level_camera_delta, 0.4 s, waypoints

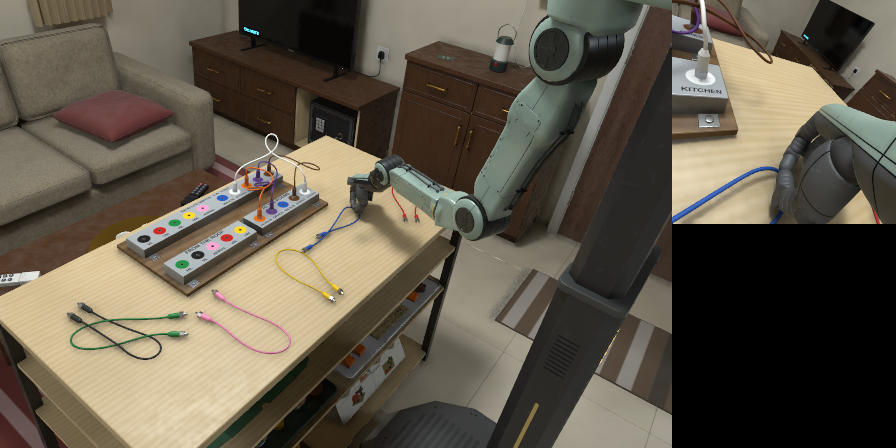R 142 928 1392, -14 99 3, -15 -5 99, 0, tips 22 49 129, 25 64 131, 8 54 78, -13 51 69. Base. Camera 931, 5 58 81, 100 -9 0

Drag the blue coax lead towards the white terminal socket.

R500500510500468500500t501506497i501495497m500500499r500500499 B500500500
